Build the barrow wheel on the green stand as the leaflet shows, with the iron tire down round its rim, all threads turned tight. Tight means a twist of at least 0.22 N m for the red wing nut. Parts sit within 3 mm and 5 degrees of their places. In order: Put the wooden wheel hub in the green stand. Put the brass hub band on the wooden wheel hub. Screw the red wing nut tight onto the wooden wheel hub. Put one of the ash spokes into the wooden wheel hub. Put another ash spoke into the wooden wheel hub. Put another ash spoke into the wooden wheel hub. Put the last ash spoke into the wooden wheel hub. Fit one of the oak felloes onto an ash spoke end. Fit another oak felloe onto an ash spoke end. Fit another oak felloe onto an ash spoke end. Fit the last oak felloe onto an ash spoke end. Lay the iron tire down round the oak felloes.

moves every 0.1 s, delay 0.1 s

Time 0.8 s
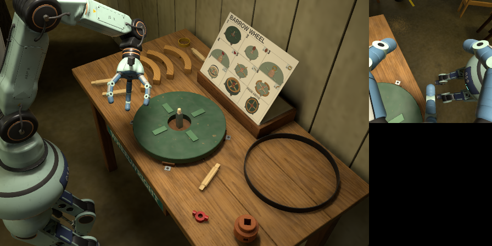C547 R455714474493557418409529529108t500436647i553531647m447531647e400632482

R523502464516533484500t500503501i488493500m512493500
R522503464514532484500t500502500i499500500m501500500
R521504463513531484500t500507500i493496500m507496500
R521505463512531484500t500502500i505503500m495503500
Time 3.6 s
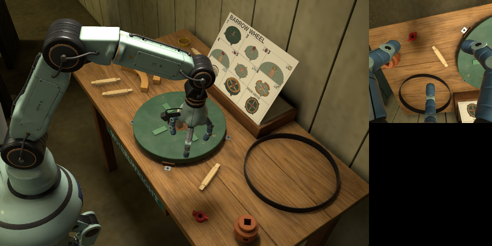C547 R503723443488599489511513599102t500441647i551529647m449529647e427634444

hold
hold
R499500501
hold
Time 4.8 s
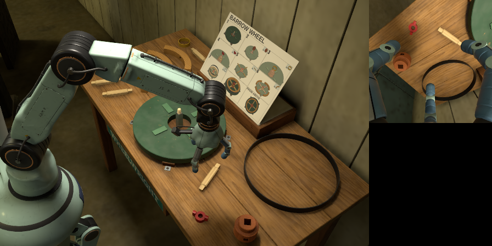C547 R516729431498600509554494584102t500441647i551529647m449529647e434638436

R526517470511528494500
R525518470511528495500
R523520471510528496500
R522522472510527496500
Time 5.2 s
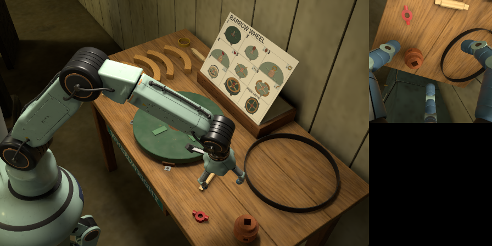C547 R528737418512597522582478552102t500441647i551529647m449529647e441643427

R521524472511527497500
R520526473511527498500
R519529475511527498500
R517532478510526499500
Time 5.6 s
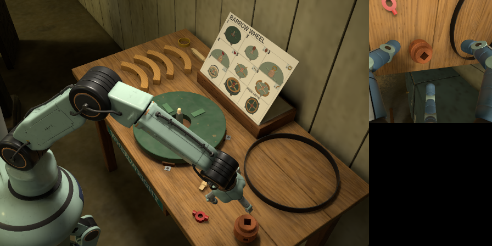C547 R538749405528591530595469504102t500441647i551529647m449529647e449652416

R513536481511526501500
R509537486511524501500
R505532491509520501500
R502525496506516501500
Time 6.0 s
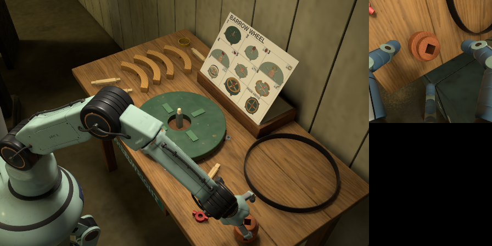C547 R543764398538587532590473466102t500441647i551529647m449529647e454661410

R500514499503509500500
R500504500
hold
hold
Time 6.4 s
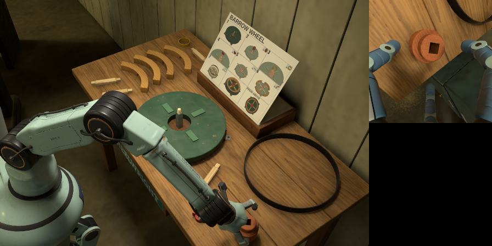C547 R543768397540586532587474458102t500441647i551529647m449529647e455662409

R508513507
R515526512
R515531512500499500500
R511529509
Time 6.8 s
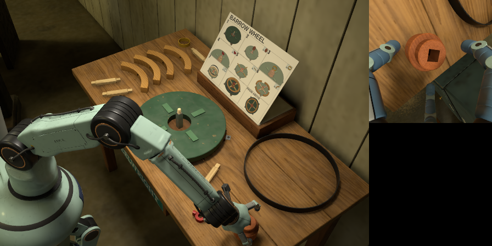C547 R548777401540586532588475459102t500441647i551529647m449529647e460670410

R506526505
R502522501
R500514500
hold
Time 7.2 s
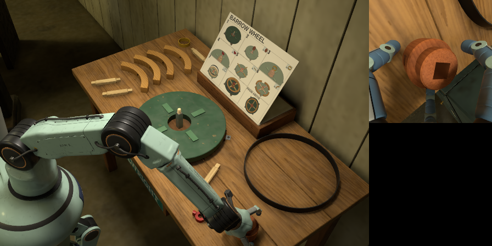C547 R550786403540586532588475459102t500441647i551529647m449529647e463676410

hold
hold
R500501499t500513500i490494500m510494500
R500501499500501500500
Ri490494500m510494500
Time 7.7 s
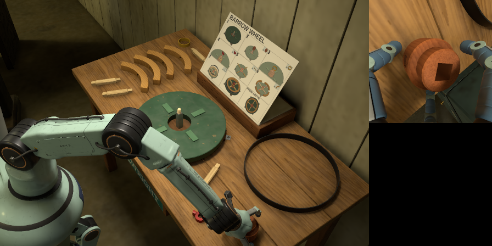C547 R550787402540586532587474459086t500451647i545526647m455526647e463676409

Ri496498500m504498500
Rt500497500i496498500m501500500
Rt500503499i495497499m506497499
Rt500514497i483490496m518490496
Rt500524494i473485491m529483491
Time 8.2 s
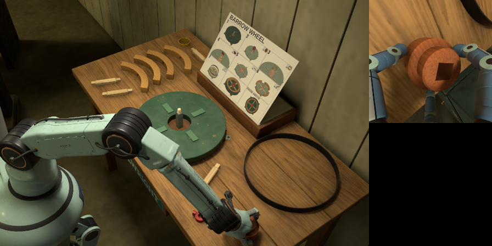C547 R550786402540586532587474458078t500452647i539522647m458524647e463676409

Rt500524495i473485491m529483491
R500500500t500520496i476487493m525485493
Rt500517497i479488494m522486494
Rt500514497i482490495m519488495
R500498500t500512498i485491496m516489496
R500490500500499500500t500511499i486492497m515490497
R499480501500498500500m514490497
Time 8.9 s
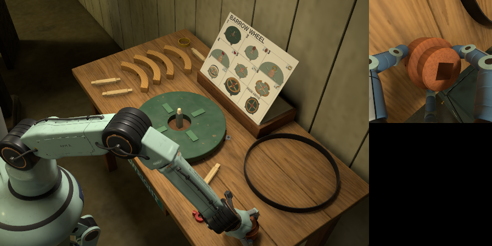C547 R550786402540586532587474458073t500455646i537521646m461523646e463676410

R496472508500497500500i486493497
R492466516500495500500i487493497m514491497
R487466528500494500500
R482470538500493500500t500511498
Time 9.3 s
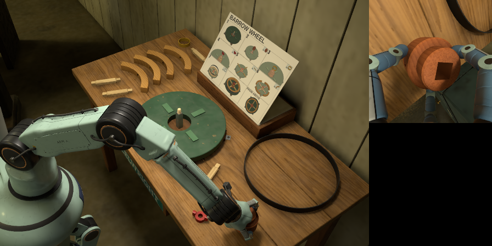C547 R547773407539586534589474464074t500454647i537521646m461523646e458664414

R479475544500493500500
R478479546501493500500
R478483547500492501500i488494497
R478484547500492501500
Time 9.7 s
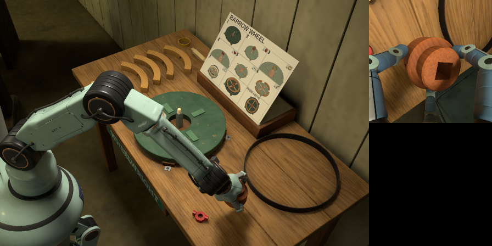C547 R538763427535586538593474473074t500454646i537521646m461523646e451653425

R478486547501493500500
R477487548501493500500
R477489548500493501500
R477490548500493501500
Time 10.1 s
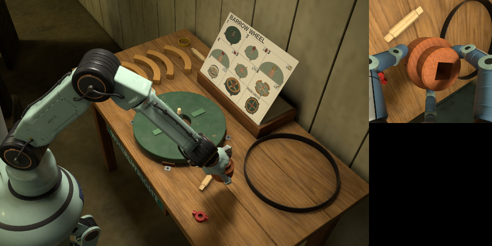C547 R528757449531586541595474483074t500454646i537521646m461523646e443645434

R477491548500492500500
R477491549500492500500
R476492549501493501500
R477493548501493501500
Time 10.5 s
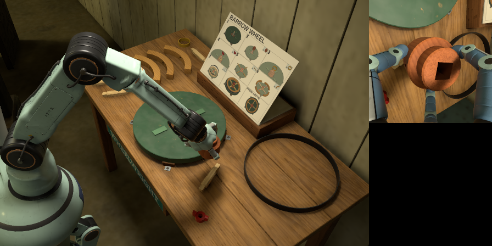C547 R519754468527586543596474493074t500454646i537521646m461523646e438641441

R477494549500492500500
R477495549500493500500
R477495549501493500500
R476496549501493500500
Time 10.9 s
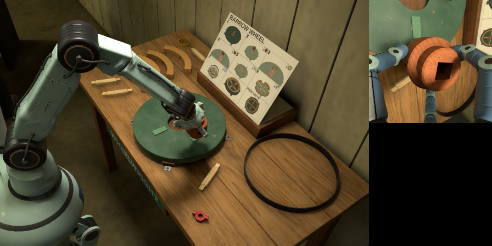C547 R509751490522586546596474503074t500454646i537521646m461523646e432638449

R476497549501493500500
R477498548500492500500
R480500543500492500500
R484503535501493501500
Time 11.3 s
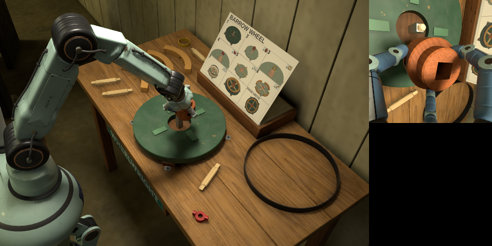C547 R498750514516586548595474515074t500454646i537521646m461523646e428638458

R489507523501495501500
R495510511501496500500
R498507504
hold
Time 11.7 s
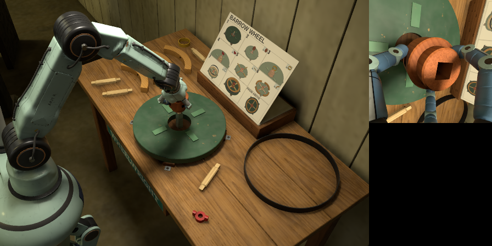C547 R494753523512586550594474522074t500454646i537521646m461523646e430640461

hold
R501506500499499501500
R503512501499498501500
R503514501
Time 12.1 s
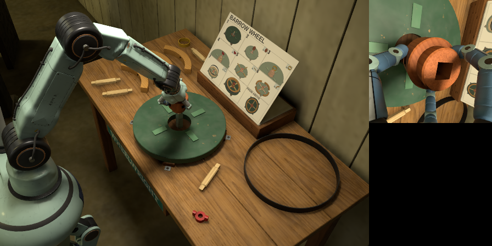C547 R494756523511586550594475523074t500454646i537521646m461523646e432642462

R501514500
R500516499
R500519500m513491497
R500524500
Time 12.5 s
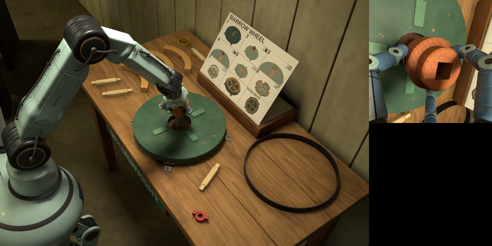C547 R494762523510586550594475524074t500454646i537521646m461523646e435644464

R500528500
R500530499
R500529499
R500523500
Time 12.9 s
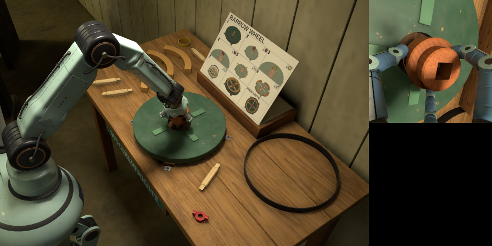C547 R494774523510586550594475524074t500454646i537521646m460523646e441651467

R499516500
R500507499
R500502499
R500501500i487492497
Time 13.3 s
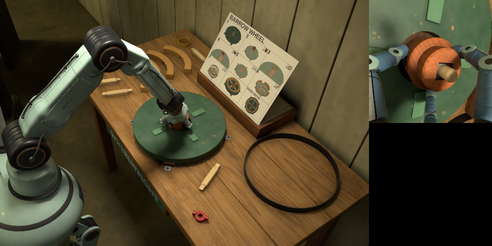C547 R494781523510586550594475524074t500454646i537522646m461523646e444655469

hold
Rt500508499i490494498m510492499
Rt500503500i497498500m503497500
Rt500499500i501501500m499501500
Rt500497500i503502500m497502500
Rt500495500i505503500m496502500
Rt500492500i509505500m493503500
Rt500492500i510505500m495502500
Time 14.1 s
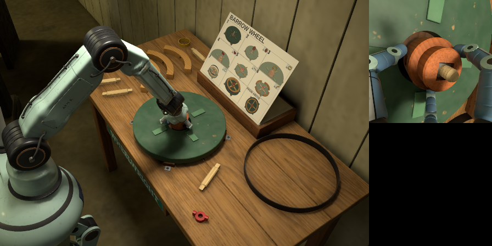C547 R494781523510586550594475524081t500452646i541524646m458525646e444655469

Rt500492500i505503500m495502500
Rt500491500m495502500
Rt500490500i499499500m494502500
Rt500490500m493503500
Rt500489500
Rt500488500m492503500
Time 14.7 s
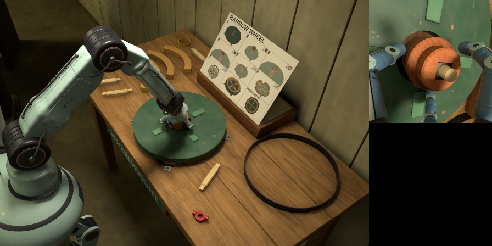C547 R495781523510586550594475524088t500450646i547527646m456525646e444655469

Rm493503500
Rm493502500
hold
Rt500495500m492502500
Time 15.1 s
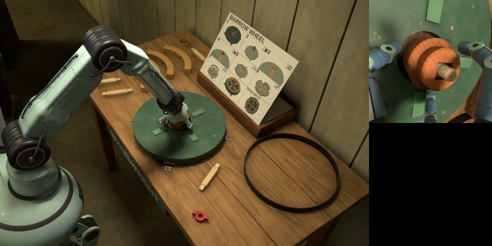C547 R494781523510586550594475524093t500443646i547527646m455527646e444655469

Rt500496500
hold
R500501500i500501500m491503500
R500491500500500498500
R500480500501499497500t500498500m490503500
R501471504502494495500t500504500m500499500
R501470508502489494500t500505500m505498500
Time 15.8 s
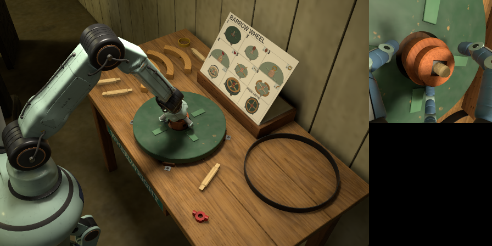C547 R494777523512586550593473524101t500440646i547527646m447529646e442652468

R501481507501492496500t500505500m506498500
hold
R500499500
Rm501500500
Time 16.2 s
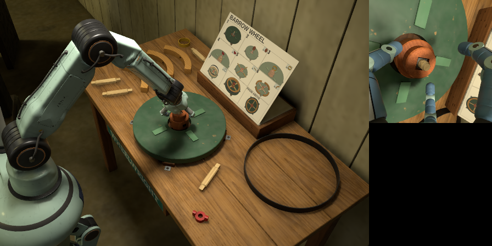C547 R495768526511584553588467534094t500445646i547528646m451528646e438648466

R500500500
B501502500
B503505500
B505509500
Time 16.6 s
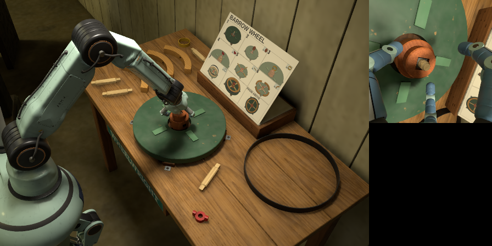C547 R495768526511584553588467533094t500445646i547528646m452528646e438648467

B507512500
B509515500
B512518500
B514521500
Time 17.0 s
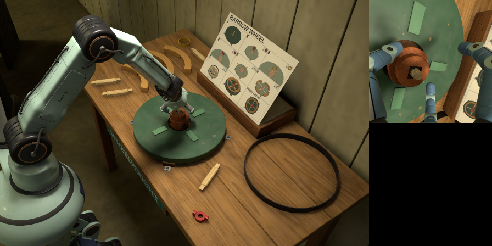C547 R494768532511584553588467533094t500445646i547528646m452528646e438648472

B515524500
B516527500
B517529500
B519531500
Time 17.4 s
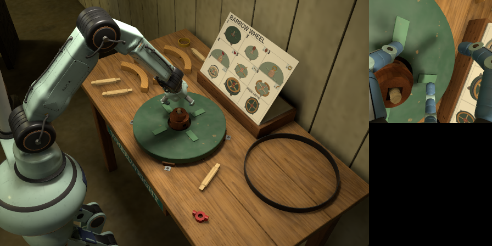C547 R494768546511584553588467533094t500445646i547528646m452528646e438648488

B520533500
B521535500
B522536501
B523537501
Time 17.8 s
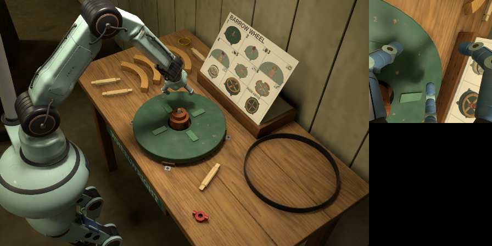C547 R494768561511584553588467533094t500445646i547528646m452528646e438648501

B524538500
B524538500
B524539500
B523538500
